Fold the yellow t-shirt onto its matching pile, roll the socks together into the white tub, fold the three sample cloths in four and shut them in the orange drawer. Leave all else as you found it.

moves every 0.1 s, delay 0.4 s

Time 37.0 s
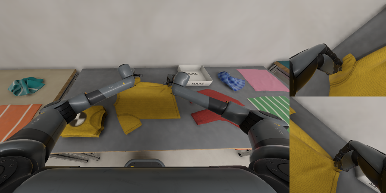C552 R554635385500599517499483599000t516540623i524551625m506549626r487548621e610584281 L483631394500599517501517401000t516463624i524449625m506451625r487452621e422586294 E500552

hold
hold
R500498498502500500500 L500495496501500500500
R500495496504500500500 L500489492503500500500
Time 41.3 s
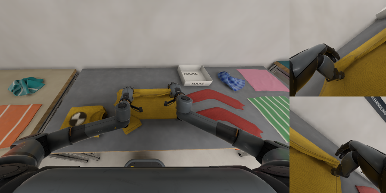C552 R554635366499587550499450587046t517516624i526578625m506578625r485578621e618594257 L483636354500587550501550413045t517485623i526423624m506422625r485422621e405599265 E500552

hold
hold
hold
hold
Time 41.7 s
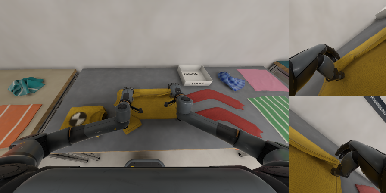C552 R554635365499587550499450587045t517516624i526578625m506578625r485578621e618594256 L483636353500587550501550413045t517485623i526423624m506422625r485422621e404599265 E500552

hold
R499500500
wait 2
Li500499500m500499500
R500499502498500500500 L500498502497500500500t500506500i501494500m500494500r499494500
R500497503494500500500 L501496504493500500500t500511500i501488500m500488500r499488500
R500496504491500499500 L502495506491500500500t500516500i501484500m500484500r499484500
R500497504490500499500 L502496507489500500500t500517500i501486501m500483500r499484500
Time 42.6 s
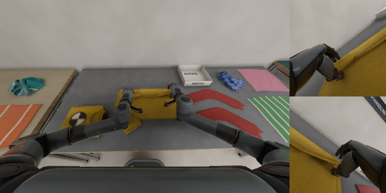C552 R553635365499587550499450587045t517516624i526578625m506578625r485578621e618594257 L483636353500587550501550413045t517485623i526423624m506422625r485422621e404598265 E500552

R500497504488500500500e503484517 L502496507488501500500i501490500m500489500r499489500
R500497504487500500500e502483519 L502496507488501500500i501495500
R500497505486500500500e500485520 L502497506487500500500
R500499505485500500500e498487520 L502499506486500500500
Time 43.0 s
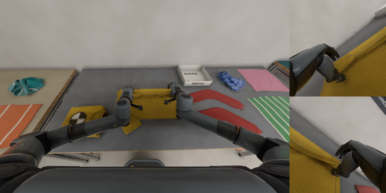C552 R553634366500590543499457590045t517516624i526578625m506578625r485578621e618592260 L484635354500591542502542409067t517495624i527411625m506411625r484411621e405598268 E500552

R499500506484500500500e495487522 L502501507485500500500
R499501506483500500500 L502502507484500500500
R498501506484500500500 L503503505485500500500
R499501504486500499500 L503504503488500500500
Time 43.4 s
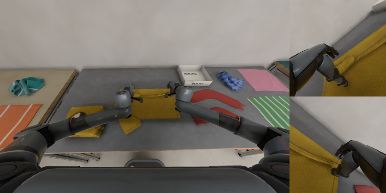C552 R553634367500597525499475597045t517516624i526578625m506578625r485578621e619585267 L484634357500597525501525403090t517507623i528401625m506400625r483400621e407595274 E500552

R499502502489500499500 L502504502491500500500
R499502501491500500500 L502504501493500500500
R500503501493500500500 L501505500495500500500
R500502501495500500500 L501505500497500500500
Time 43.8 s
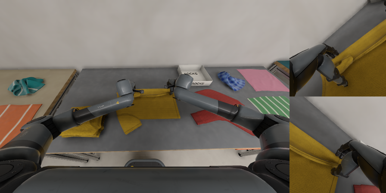C552 R553634369500600502499498600045t517516624i526578625m506578625r485578621e616580276 L485635358500600503501503400090t517507623i528401625m506400625r483400621e411592281 E500552

R500503500496500500500 L501504500
R500503499 L501504499499500500500
R500501499499500500500
R500500500
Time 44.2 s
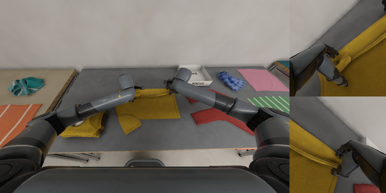C552 R553635369500599487498513599045t517516624i526578625m506578625r485578621e613579282 L486638359500600491501491400090t517507623i528401625m506400625r483400621e413592284 E500552

hold
hold
R500500498 L499500497
R500500496 L499500493
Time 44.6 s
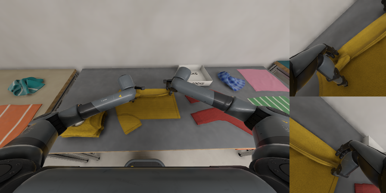C552 R553636369500599483498517599045t517516624i526578625m506578625r485578621e612579283 L487639358500599489501489401090t517507623i528401625m506400625r483400621e414592284 E500552

R501500494 L500500491e495498497
R501499493 L500500490
R500500492 L500500489
R499500492 L500500487
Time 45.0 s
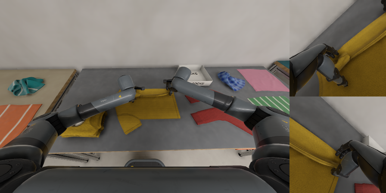C552 R553637368500599483498517599045t517516624i526578625m506578625r485578621e612579282 L486639358500599490501490401090t517507623i528401625m506400625r483400621e414592283 E500552

R500500492 L500500487
R500500491 L500500486
R500500491 L500500486
R500500491 L499500486
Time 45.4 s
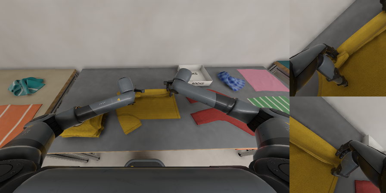C552 R553637365500599483498517599045t517516624i526578625m506578625r485578621e614579281 L486639353500599490501490401090t517507623i528401625m506400625r483400621e412592282 E500552

R500500491 L499500486
R500500491 L500500486
R501500491 L500500487
R501500491 L500500488
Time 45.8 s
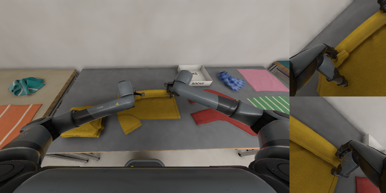C552 R553637362500599483498517599045t517516624i526578625m506578625r485578621e615579279 L486639347500599490501490401090t517507623i528401625m506400625r483400621e410593279 E500552

R500499493 L500500488
R499499494499500500500 L499500489
R500500494 L499500491
R500501495 L500500493
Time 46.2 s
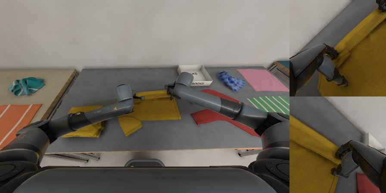C552 R553637358500599483498517599045t517516624i526578625m506578625r485578621e617579276 L486639341500599490501490401090t517507623i528401625m506400625r483400621e408594276 E500552

R500500497e503496499 L500500496
L500500498
hold
hold
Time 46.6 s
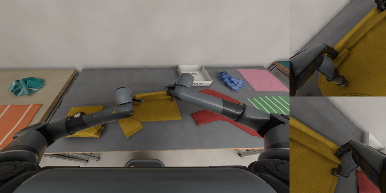C552 R553637355500598483499517598045t517516624i526578625m506578625r485578621e618579275 L486639337500599489501489401090t517507623i528401625m506400625r483400621e406595274 E500552

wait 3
R500500501 L500500503
R500500503 L500500506e501497505
R500500505 L501500509e502496506
R500500505 L500500510
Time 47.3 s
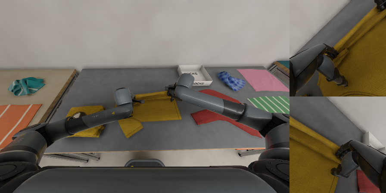C552 R553636355500598482498518598045t517516624i526578625m506578625r485578621e619577275 L486639336500599489501489401090t517507623i528401625m506400625r483400621e406595273 E500552

R500500506 L500500510
R500500506 L500500511
R500500506 L500500512
R500501506 L500500512
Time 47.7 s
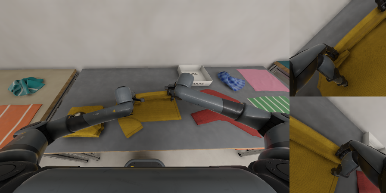C552 R553637356500598482498518598045t517516624i526578625m506578625r485578621e618578275 L486639339500599489501489401090t517507623i528401625m506400625r483400621e407594275 E500552

R500501506 L500500511
R499500505 L500500510
R500500505 L500500509
R500500504500501500500 L500500507
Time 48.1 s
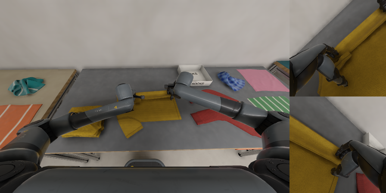C552 R553637359500598482498518598045t517516624i526578625m506578625r485578621e617578277 L486639344500599489501489401090t517507623i528401625m506400625r483400621e408594277 E500552

hold
L500499501
hold
L500500500
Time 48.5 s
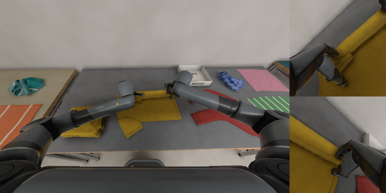C552 R553637361500598482499518598045t517516624i526578625m506578625r485578621e616578278 L486640348500599489501489401090t517507623i528401625m506400625r483400621e410593279 E500552

R500499500 L500500500
R500495500e501495500 L500496500e499495501
R500488500e501488500 L500488500e499487501
R500481500e500482500 L500480500e500481501
R500475500e501478500 L500474499e500478501
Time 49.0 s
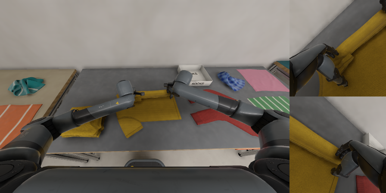C552 R553637361500598482499518598045t517516624i526578625m506578625r485578621e615579279 L486639349500599489501489401090t517507623i528401625m506400625r483400621e410593279 E500552

R500475499e501478500 L500475499e500479501
R500477500e501479499 L499478500e500480500
R500480500e500480499 L499480500e500480500
R500481500e500480500 L500481500e500479500
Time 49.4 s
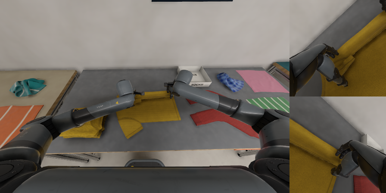C552 R553636361500598482499518598045t517516624i526578625m506578625r485578621e616578279 L486639349500599489501489401090t517507623i528401625m506400625r483400621e410593280 E500552

R500481500e500480500 L500481500e500480500
R500482500e500481500 L500482500e501481500
R500487500e499483499 L500488500e501483499
hold
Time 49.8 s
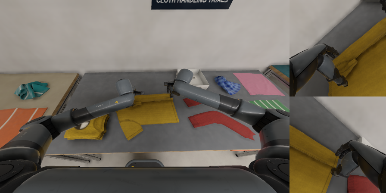C552 R553635361500598482499518598045t517516624i526578625m506578625r485578621e616578279 L486637349500599489501489401090t517507623i528401625m506400625r483400621e410592280 E500552

L500499500
hold
hold
hold
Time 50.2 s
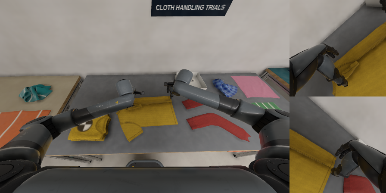C552 R553636361500598482499518598045t517516624i526578625m506578625r485578621e616578279 L486639349500599489501489401090t517507623i528401625m506400625r483400621e410593280 E500552

R500499493501499500500t500504500i500496500m500496500r500496500 L500499492501497500500t500495500i500504500m500503500r500503500
R501500487502499500500t500505500i500495500m500495500r500495500 L500500484502494500500t500490500i499509500m500509500r501509500
R502500482503499500500t500505500i499494500m500495500 L500501479501493501500t500488500i499511500m500511500r501512500
R501500480503499500500t500501500i500499500m500499500r500496500 L501501477501493501500t500488500i499511500m500512500r501511500
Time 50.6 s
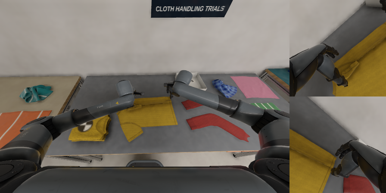C552 R553637361500598482499518598045t517516624i526578625m506578625r485578621e616578279 L486639349500599489501489401090t517507623i528401625m506400625r483400621e410593279 E500552

R501502479503499500500t500508499i500495499m500498499 L501502475502492500500t500488500i499511500m500512500r501512500
R501503479503499500500t500501500i500499500m500499500 L501502474502492500500t500488500i499511500m500512500r501512500
R501503478503499500500t500505499i500496499m500498499 L501503474501491500500t500489500i499511500m500512500r501512500e500507490
R501504477503498500500t500498500i500501500m500499500 L501504473501491501500t500491500i500505500m500505500r500505500
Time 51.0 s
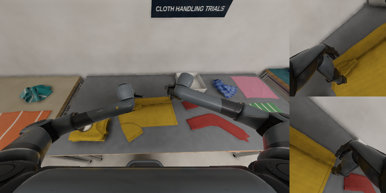C552 R553637357500599485498515599037t517520624i526573625m506573625r485574621e618578275 L486639343501600491508491401072t517497624i528409625m506408625r483408621e409595277 E500552

R501505477502498501500 L501504473501491501500t500498500i500505500m500505500r500505500
R502506477502499501500 L501505473501491501500t500498500
R502507478503499500500 L501506475501491501500t500495499i500505499m500503499
R501508479503499500500 L501507475501492501500t500499500i500501500m500501500
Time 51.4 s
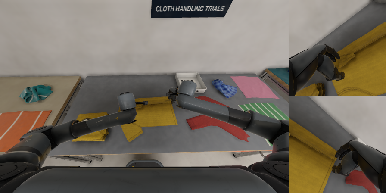C552 R554638348501599490497510599030t517524623i526570624m506571624r485571621e623578268 L487640332502600494520494402043t517483624i526423625m506423625r485423621e409599272 E500552

R501508480502499500500 L501507476501492500500t500499500
R501509481502499500500 L500507478501493500500t500501500e503507491
R501509483 L501508480501493501500
R501509485501500500500e503498491 L501508482501493501500
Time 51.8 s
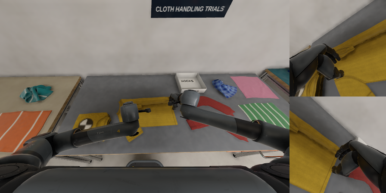C552 R554641338500600494494506600032t517523623i526571624m506571624r485571621e626577260 L487642321501600496534496406033t517478624i526429625m506428625r485428621e411603267 E500552

R501509487501500500500 L501509483501494501500
R501510489501500500500 L501510485501495501500
R500511489501500500500 L501511487500496500500
R500511491 L500512488500496500500
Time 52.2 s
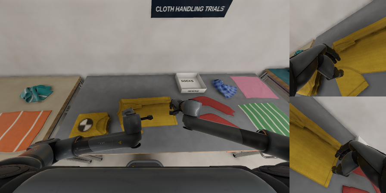C552 R555644330500600497493503600032t517523623i526571624m506571624r485571621e628577253 L487645312501600498544498410033t517478623i526428625m506428625r485428621e412607262 E500552

R501512492501500500500 L500514489500496500500
R501513493 L501514491500497501500
R500513494 L501514493500497501500
R500511495 L501513494501498500500
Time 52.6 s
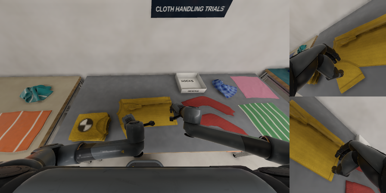C552 R555648325500600499493501600032t517523623i526571624m506571624r485571621e629578250 L488649305500600500551499414033t517478623i526428625m506428625r485428621e414610258 E500552

R500510496 L500512495501498500500e500501498
R500509497 L500510497
L500506498
hold
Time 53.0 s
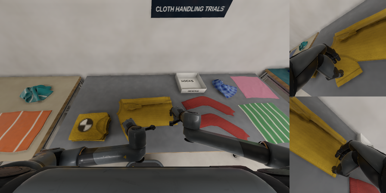C552 R555654322500600500493500600032t517523623i526571624m506571624r485571621e628580247 L488655301499600500555500417033t517478623i526428625m506428625r485428621e416612255 E500552

R500500500
hold
hold
R500503500 L500502500
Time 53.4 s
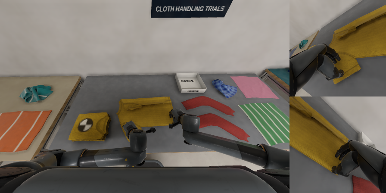C552 R555657321500600500493500600032t517523623i526571624m506571624r485571621e628582246 L488659299499600500557501418033t517478623i526428625m506428625r485428621e416612254 E500552

R500505501 L500505500
R500506501 L501506499
R500506501 L501506499
R500507501 L501506499
R500506501 L501506499
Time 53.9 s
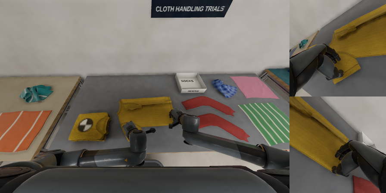C552 R555658321500600500493500600032t517523623i526571624m506571624r485571621e628582246 L488660299499600500557501418033t517478623i526428625m506428625r485428621e416612254 E500552

R500505501 L500505499
R500504500 L500504499
R500504500 L500504499
R500504500
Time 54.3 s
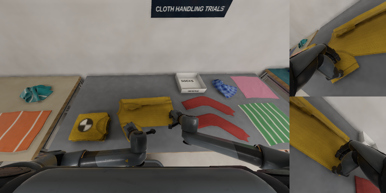C552 R555661321500600500493500600032t517523623i526571624m506571624r485571621e627584246 L489663299499600501557501418033t517478623i526428625m506428625r485428621e416613253 E500552

Lt500501501m500501500
R500504499m500501501 L500503500
Ri500501501
Rt500500501
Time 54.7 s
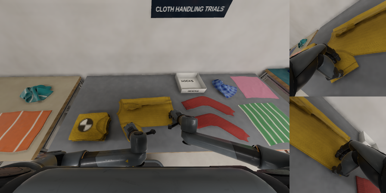C552 R555662322500600501493499600032t517523623i526571624m506570624r485571621e626585246 L489664299499600501557501418032t517477623i526428625m506428625r485428621e417613253 E500552

Lt501502500i500501499m500500499
R500503500
hold
Rm500501501 Lt501503500
Lt501503501i500499501m500500501
Ri500502500m500502500
Rm500502500 Lt501501500m500499500r500502500
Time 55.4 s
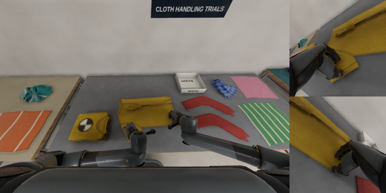C552 R555662322500600501493499600031t517523624i526571625m506571625r485571621e626585246 L489663299500600501557501418031t517477623i526429624m506429624r485428621e417613253 E500552

Rt500506500i500495500m500495500r500495500 Lt501489498i500506499m500503499r501506500
R500503501m500495500 L499503501t502476494i499513497m500507498
R500504502t500507499m500495500r500495500 L498503502t504466487i498519494m500511497
R500504502t500506500i499494500m500495500r500495500 L498502503t503472488i499517494m500510497r500503500
R501503502t500505500m500495500r500496500 L498501502t502483492i499513496m500508498r500505500
R501503502t500504500i500495500m500495500r500495500 L498502502m500506499
Rt500506500i499494500m500495500r500495500 L499502503t503483492i499515495m500506499r500504500
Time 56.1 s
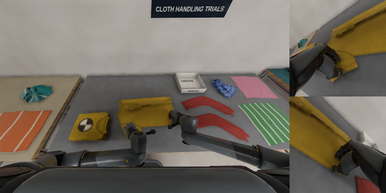C552 R555662322500600501493499600025t517526624i525568625m506567625r486567621e626585246 L489664299499600501557501418018t517467622i525434624m506432624r486433621e417613253 E500552

R500504502t500506500i499495500m500495500r500495500 L498503503t503482491i499516494m500507498r500504500
R500504503t500506500i499494500m500495500r500495500 L498503503t503481491i499517494m500507498r500504500
R500503502t500507499i499494500m500495500r500495500 L498503503m500507498
R500503502t500507499i499494500m500495500r500495500 L498503503t503480490m500508498r500502500
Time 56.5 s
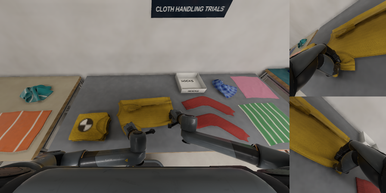C552 R555662323500600501493499600013t517532624i525562625m506561624r486562621e626585247 L488664300499600501557501418000t518454618i525440623m506440622r486438621e416613253 E500552

R500504503t500507499i499493499m500494500r500495500 L497503503t503479489i498518493m500509497r500502500
R500504503t500502499i499494498m500494499r500495500 Li498519493r500502500
R501503503m500494500r500495500 L498504502t504478488r500502500
Rt502518494i499490496m500496497 L498503502i498519492m500509496
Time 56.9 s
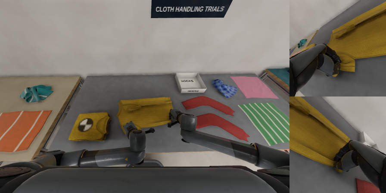C552 R555662324500600501493499600002t516537624i524555625m506556625r487556621e626586248 L487664301499600501557501418000t518454619i525441623m506441623r486442621e416612254 E500552

R501504501t504533487i499484493m500493495 L498503502t504477488r500502500
Rt507543478i498478489m500490493
Rt507541479m500489494 Li498519492
R501503501 Lt504476488m500509496
